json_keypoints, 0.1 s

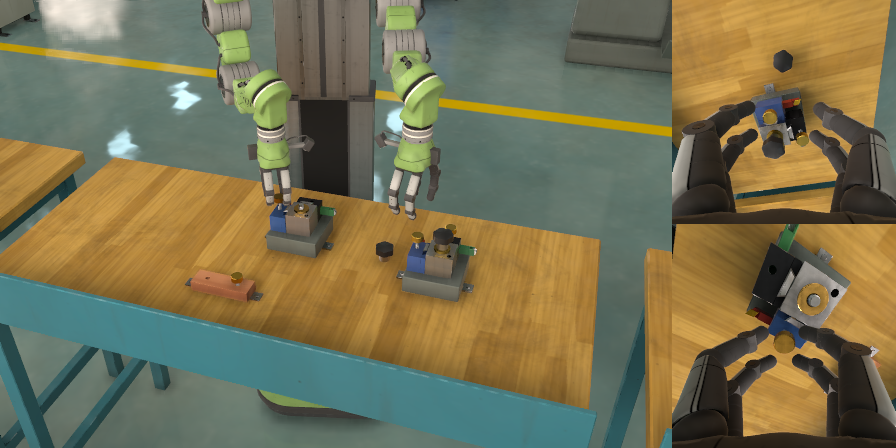R 377 -71 115, -1 0 -100, 96 28 0, 32, tips 19 -24 146, 18 24 146, -18 17 144, -18 -17 144. L 476 232 173, 0 0 -100, -88 48 0, 64, tips 19 40 147, 18 -40 147, -18 -40 147, -18 40 147. Base. Camera 1732 171 991, -82 -7 -57, -7 100 -2
{"right": {"points": [377.7, -71.0, 235.0, 352.1, -78.1, 115.1, 402.1, -63.4, 114.9], "thumb": [19.0, -23.9, 145.9], "index": [18.4, 24.2, 145.9], "middle": [-18.4, 17.0, 144.2], "ring": [-18.4, -17.0, 144.0]}, "left": {"points": [476.0, 232.1, 292.8, 439.6, 252.0, 172.7, 512.9, 211.8, 172.9], "thumb": [18.7, 39.7, 147.0], "index": [18.4, -39.8, 146.7], "middle": [-18.4, -39.7, 146.8], "ring": [-18.4, 39.6, 146.6]}, "base": [0.0, 0.0, 0.000]}

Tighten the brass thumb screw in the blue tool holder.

{"right": {"points": [379.2, -68.0, 235.5, 360.7, -86.1, 115.4, 396.7, -48.2, 115.5], "thumb": [18.9, -23.9, 146.5], "index": [18.4, 24.3, 146.4], "middle": [-18.4, 23.0, 145.8], "ring": [-18.4, -23.0, 146.0]}, "left": {"points": [475.8, 231.9, 292.9, 439.4, 252.1, 172.7, 513.1, 211.6, 173.0], "thumb": [18.7, 40.0, 147.0], "index": [18.4, -40.2, 146.7], "middle": [-18.4, -40.3, 146.7], "ring": [-18.4, 39.9, 146.6]}, "base": [0.0, 0.1, 0.000]}
